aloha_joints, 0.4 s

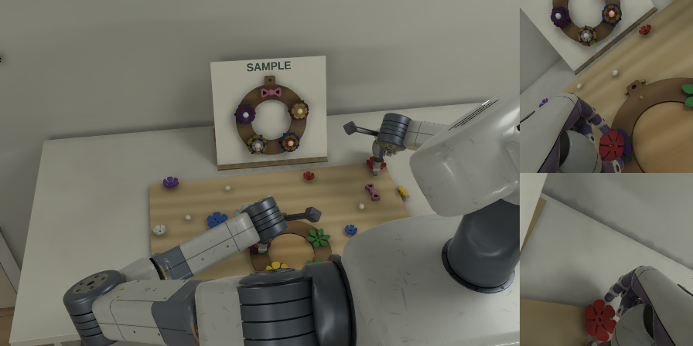R joints 71 27 -93 70 -141 64 -97, 695 -185 26, 0 0 -100, 92 -39 0, 38, tips 15 10 125, 15 81 126, 6 44 74, -10 40 65, -21 39 59. L joints 38 50 -66 125 19 -79 71, 466 171 48, 0 0 -100, -100 -2 0, 20, tips 15 -22 124, 15 -71 126, 7 -44 70, -10 -41 62, -22 -39 57. Torso joints 768. Base. Camera -257 317 1006, 69 -13 -71, -16 -99 3
[0.667, 0.869, -1.150, 2.175, 0.339, -1.378, 1.237, 0.21, 0.015, -0.022, 0.124, 0.015, -0.071, 0.126, 0.007, -0.044, 0.070, -0.010, -0.041, 0.062, -0.022, -0.039, 0.057, 1.236, 0.471, -1.619, 1.227, -2.469, 1.122, -1.692, 0.39, 0.015, 0.010, 0.125, 0.015, 0.081, 0.126, 0.006, 0.044, 0.074, -0.010, 0.040, 0.065, -0.021, 0.039, 0.059, 0.768, 0.000, 0.000, 0.000]

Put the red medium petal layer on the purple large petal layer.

[0.667, 0.869, -1.151, 2.173, 0.339, -1.377, 1.237, 0.20, 0.015, -0.022, 0.124, 0.015, -0.071, 0.126, 0.006, -0.044, 0.071, -0.010, -0.041, 0.062, -0.021, -0.039, 0.057, 1.235, 0.469, -1.619, 1.224, -2.470, 1.120, -1.692, 0.32, 0.015, 0.015, 0.125, 0.015, 0.078, 0.126, 0.006, 0.044, 0.074, -0.010, 0.040, 0.066, -0.021, 0.039, 0.059, 0.768, 0.000, 0.000, 0.000]
